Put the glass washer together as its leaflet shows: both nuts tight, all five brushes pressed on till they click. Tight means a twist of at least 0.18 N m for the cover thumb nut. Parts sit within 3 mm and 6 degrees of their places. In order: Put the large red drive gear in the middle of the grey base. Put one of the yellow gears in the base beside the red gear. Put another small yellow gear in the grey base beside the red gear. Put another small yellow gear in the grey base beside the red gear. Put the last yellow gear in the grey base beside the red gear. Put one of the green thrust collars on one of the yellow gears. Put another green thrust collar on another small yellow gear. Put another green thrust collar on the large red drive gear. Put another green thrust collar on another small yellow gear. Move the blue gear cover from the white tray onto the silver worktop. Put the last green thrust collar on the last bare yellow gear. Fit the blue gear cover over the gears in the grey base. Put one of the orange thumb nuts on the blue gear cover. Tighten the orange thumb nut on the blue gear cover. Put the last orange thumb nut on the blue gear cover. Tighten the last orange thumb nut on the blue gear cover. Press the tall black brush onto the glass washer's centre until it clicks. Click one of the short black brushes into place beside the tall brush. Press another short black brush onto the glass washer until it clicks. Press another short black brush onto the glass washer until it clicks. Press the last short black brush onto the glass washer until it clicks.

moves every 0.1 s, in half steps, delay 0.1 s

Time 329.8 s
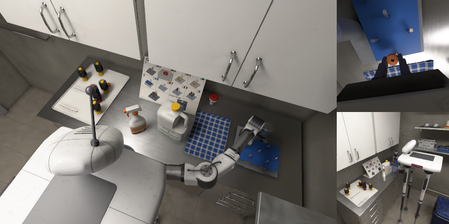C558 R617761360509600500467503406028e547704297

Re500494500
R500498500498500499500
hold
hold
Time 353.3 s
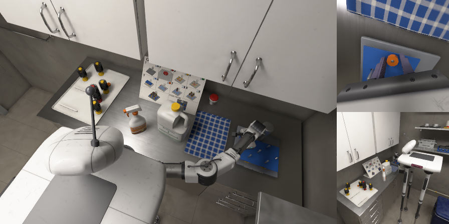C558 R617770359500600500474500597038e547705301

R500500500502388501500e502510499
R501500498500390500500
R500500500500390500500e498502499
R499500502502390501500
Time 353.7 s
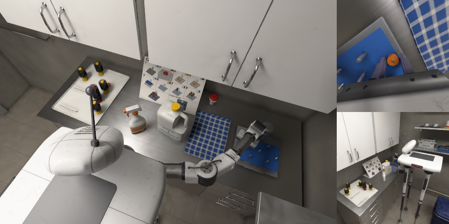C558 R617769359500600500414500551038e548707301

R500500500502388501500
R500500500500390500500e499506498
R500500500501390498500
R500498500502390499500e502502499
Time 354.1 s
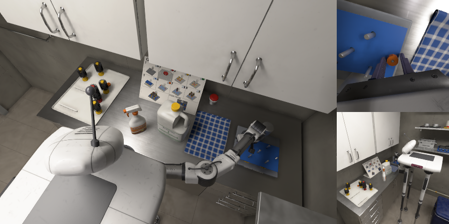C558 R617769359500600500403499477038e548709300

R500502500502390501500
R500500500500390500500e500504500
R500502500500388500500
R500500500502388501500e500504500
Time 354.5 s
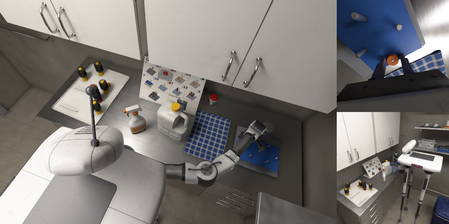C558 R617769359500600500439500421038e548710300

R500500500502390501500
R500498500502410499500
R500500500500450500500
R501500498500484500500
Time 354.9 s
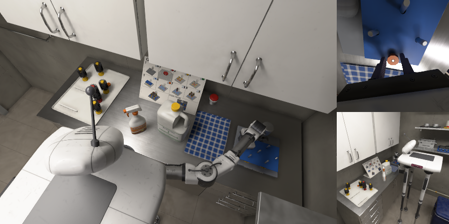C558 R617769359500600501512501401038e548711300

hold
R500500500500500500482
hold
hold
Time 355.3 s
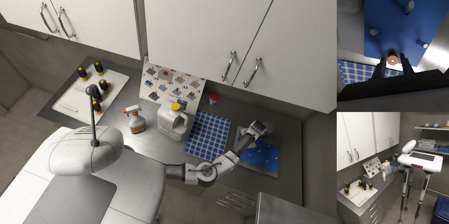C558 R617769359499600500515500401038e548711300

hold
hold
hold
R500500500500520500500e498490499
R500500500500560500500
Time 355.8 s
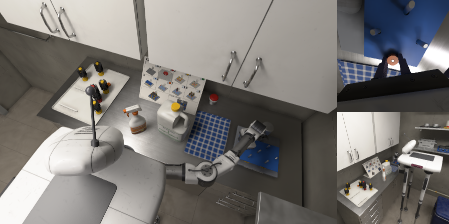C558 R617769359499600500514500401029e548711300

R500500500498592499500
R500500500498606499500e498492499
R500500500498608499500
R500500500498610499500
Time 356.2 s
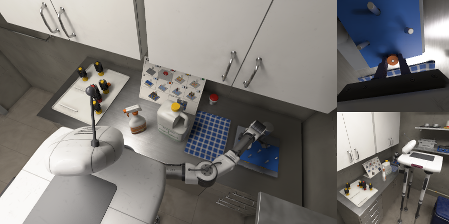C558 R617769359500600501453500412029e548710300

R500500500498610501500e499494504
R500500500498608501500
R500500500498608501500
R498500499498608501500e499492504
